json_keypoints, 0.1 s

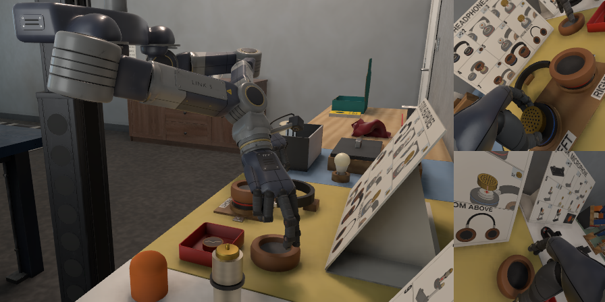R 482 -378 64, 0 0 -100, 51 -86 0, 95, tips 15 -8 124, 24 102 126, 6 102 125, -10 40 66, -21 40 59. L 450 -24 49, 0 1 -100, -81 59 0, 44, tips 16 -18 124, 24 -78 125, 6 -77 125, -9 -40 58, -21 -40 53. Base. Camera 492 -1018 373, -15 96 -26, 99 16 1
{"right": {"points": [482.3, -377.6, 184.3, 453.2, -328.1, 64.2, 511.5, -427.5, 64.4], "thumb": [15.1, -8.3, 124.2], "index": [23.9, 101.7, 125.7], "middle": [6.4, 102.1, 125.4], "ring": [-9.7, 40.4, 66.1], "little": [-21.1, 39.5, 59.4]}, "left": {"points": [449.6, -25.0, 169.4, 423.7, -5.3, 49.5, 475.5, -43.0, 49.3], "thumb": [15.7, -18.4, 124.2], "index": [24.0, -77.6, 125.3], "middle": [5.8, -77.4, 124.8], "ring": [-9.5, -39.9, 58.4], "little": [-21.2, -40.0, 52.9]}, "base": [0.0, 0.0, 0.000]}

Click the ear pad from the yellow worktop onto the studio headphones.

{"right": {"points": [482.3, -378.1, 184.0, 453.0, -328.2, 63.9, 511.7, -428.3, 64.1], "thumb": [15.0, -12.3, 123.2], "index": [23.9, 105.7, 124.7], "middle": [6.5, 106.0, 125.4], "ring": [-9.8, 40.4, 65.9], "little": [-21.7, 39.6, 59.0]}, "left": {"points": [449.6, -24.4, 168.2, 435.0, -4.7, 48.2, 463.9, -44.5, 48.2], "thumb": [18.9, -59.2, 109.3], "index": [21.5, -54.7, 120.3], "middle": [5.1, -56.5, 118.5], "ring": [-9.5, -40.9, 57.4], "little": [-21.2, -40.9, 51.6]}, "base": [-0.1, 0.0, 0.000]}
